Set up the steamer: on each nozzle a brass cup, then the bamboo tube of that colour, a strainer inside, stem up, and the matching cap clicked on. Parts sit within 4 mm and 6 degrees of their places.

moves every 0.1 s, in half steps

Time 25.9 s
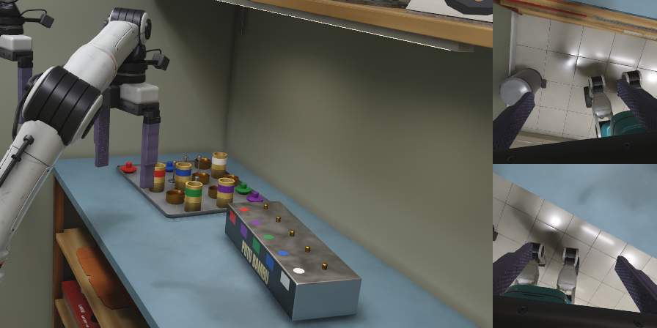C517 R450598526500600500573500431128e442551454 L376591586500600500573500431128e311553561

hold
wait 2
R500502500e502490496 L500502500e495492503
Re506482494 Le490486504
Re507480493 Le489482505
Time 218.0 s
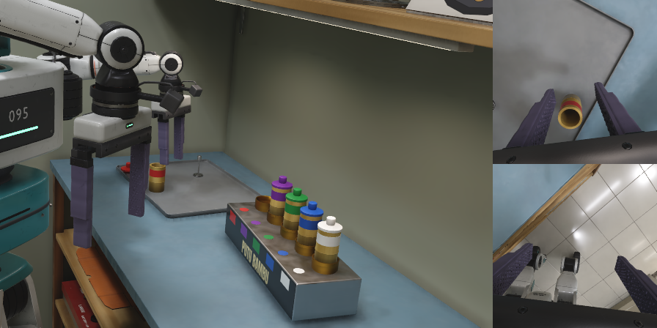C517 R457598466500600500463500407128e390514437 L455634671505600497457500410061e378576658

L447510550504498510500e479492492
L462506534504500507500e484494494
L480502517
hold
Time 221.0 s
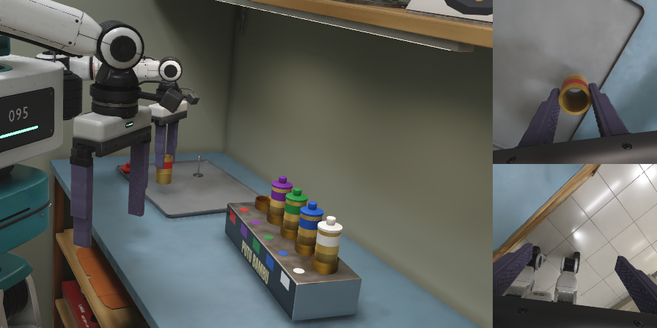C517 R457598466500600500463500407128e390514437 L454638672500600500457500410044e378576658

L574472434e563496521
L578474429
L580476428
L577476427
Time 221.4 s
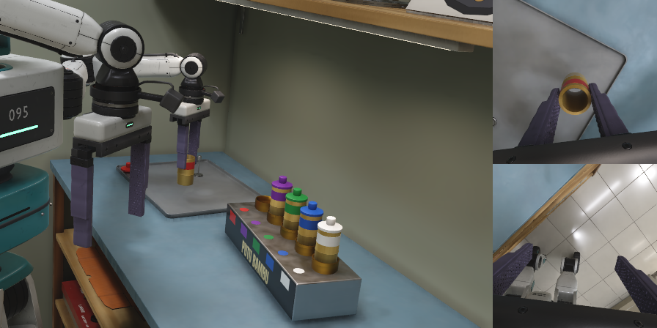C517 R457598466500600500463500407128e390514437 L470632657500600500457500410044e394574662

L577476427
L578476429
L580474428
L580474428
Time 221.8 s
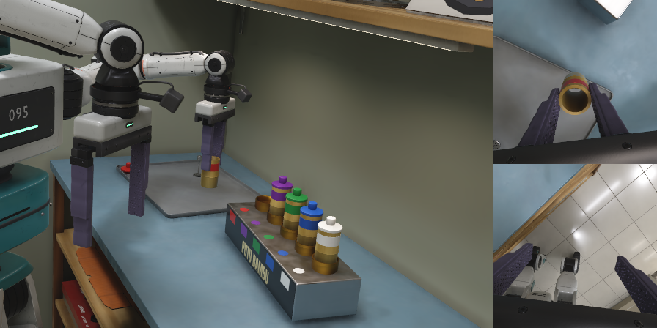C517 R457598466500600500463500407128e390514437 L487627641500600500457500410044e414573662

L578476429
L578476429
L578472429
L576464433
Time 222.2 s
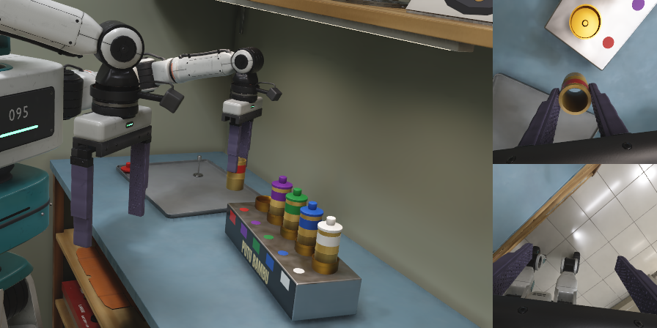C517 R457598466500600500463500407128e390514437 L504621625499600500457500410044e436574656

L574458434
Re501500502 L571468436e583492447
L566486439e569488449
L551506453
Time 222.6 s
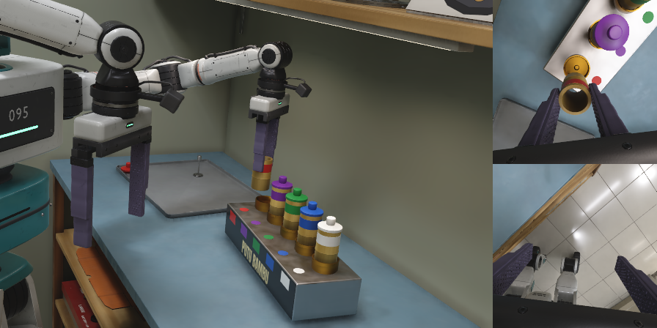C517 R457598466500600500463500407128e390514437 L519615611499600500457500410044e454573644

L531518471
L516514488
hold
hold
hold
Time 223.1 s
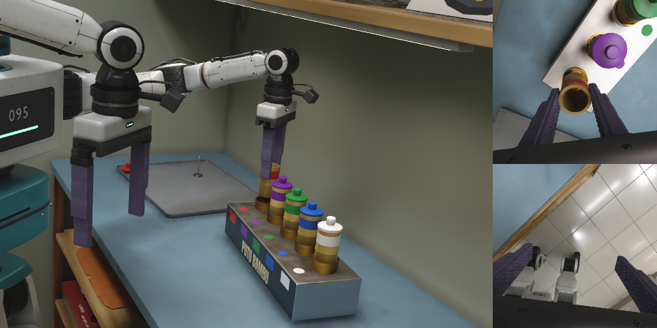C517 R457598466500600500463500407128e390514437 L522618609500600500457500410044e458573641

hold
hold
L498500501
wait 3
L499506498
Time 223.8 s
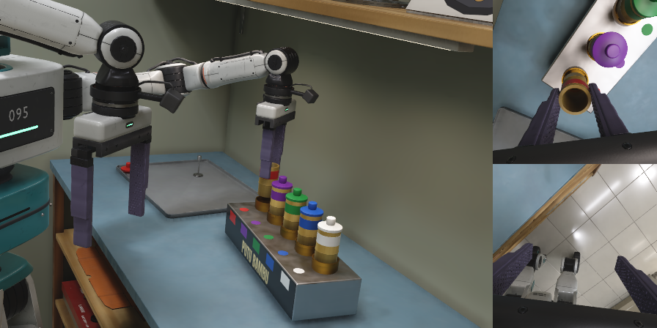C517 R457598466500600500463500407128e390514437 L521618609500600500457500410044e457573641

L500514500
L500518500
L500518500
L500520500
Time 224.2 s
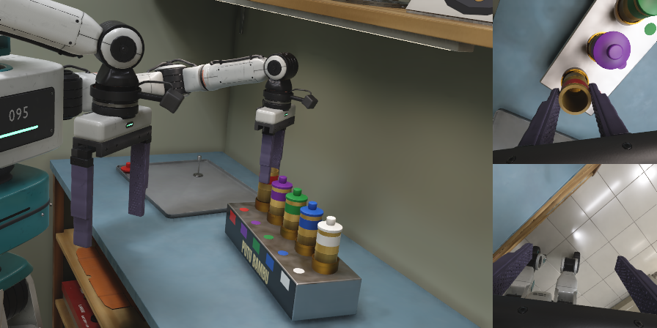C517 R457598466500600500463500407128e390514437 L521621609500600500457500410044e457574642

L500520500
hold
L500502500
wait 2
L500502500500500500512
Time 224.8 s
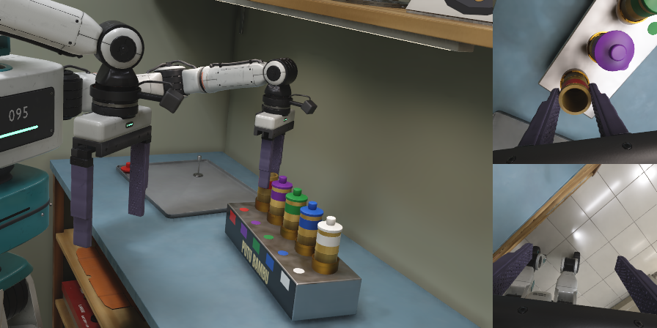C517 R457598466500600500463500407128e390514437 L521624609500600500457500410044e456575642

hold
hold
hold
L500490500
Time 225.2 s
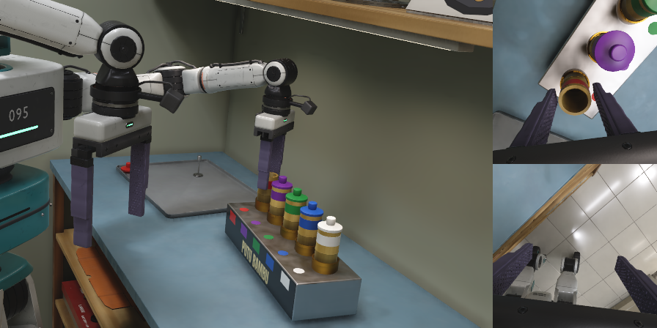C517 R457598466500600500463500407128e390514437 L521624609500600500457500410056e456575642

L500472500
L499456506
L494444513499498498500
L486448530498496497472
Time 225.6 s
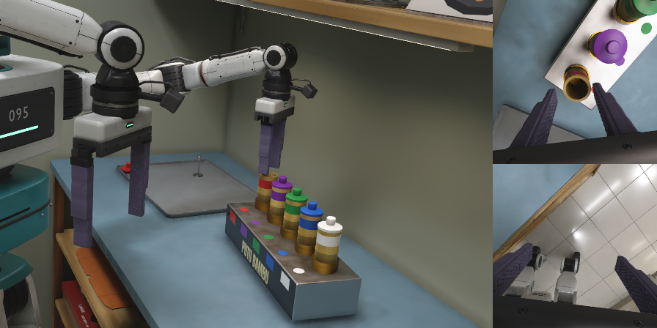C517 R457598466500600500463500407128e390514437 L520614611501600499458500409056e457573642

L477466553498494494500
L471498566497492492500
L471532566497492492500
L471548563496494493500
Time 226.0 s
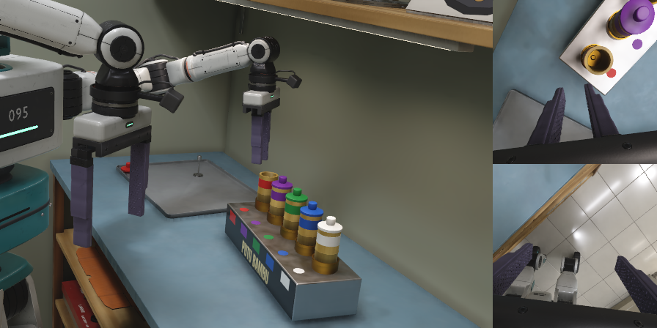C517 R457598466500600500463500407128e390514437 L515616624507600498463500407028e446574650

L471548563496494493500
L468538573497492492500
L463526583498490489500
L459520592497490488500
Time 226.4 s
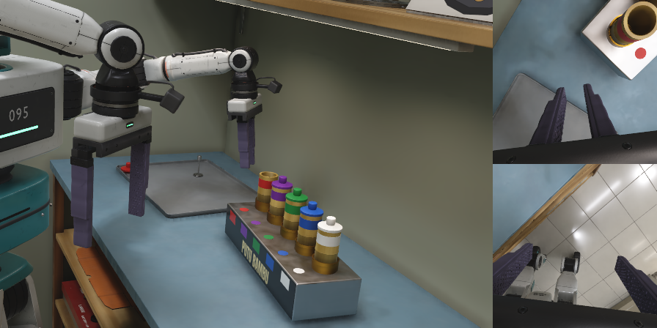C517 R457598466500600500463500407128e390514437 L507623641514599496469500405028e429574658

L457518596495490489500e412502523
L457516596495490489500e420506515
L459518595497490488500e428506510
L459518595500490488500
